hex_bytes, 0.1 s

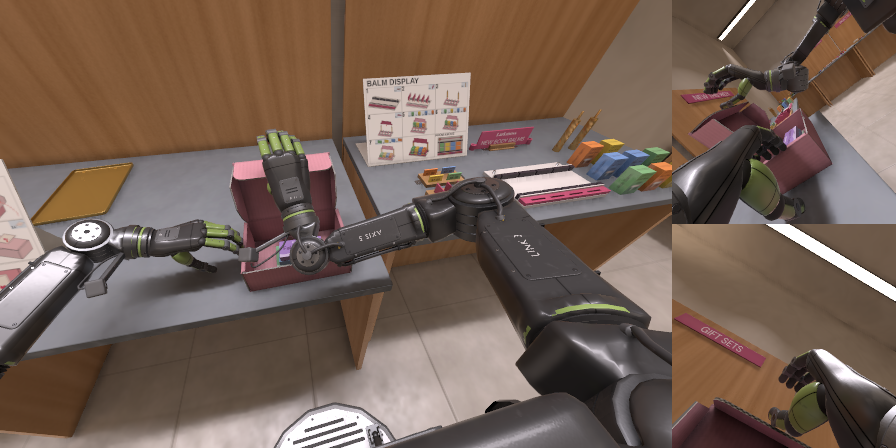R -135 244 438, -39 3 92, -2 -100 3, 37, tips 15 22 125, 21 73 125, 4 73 125, -12 74 122, -27 76 109. L -251 442 325, 52 84 16, -81 54 -21, 72, tips 15 -4 124, 21 -90 125, 4 -92 125, -12 -90 122, -27 -90 109. Base. Camera 1358, 0 71 70, 100 0 0

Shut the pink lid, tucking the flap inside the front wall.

8007DF80B8D47F78098F97FB7EF7FF80080080080080080080080080080080080080080080080080080068B800800800800800800800800800800800800800800800800800800
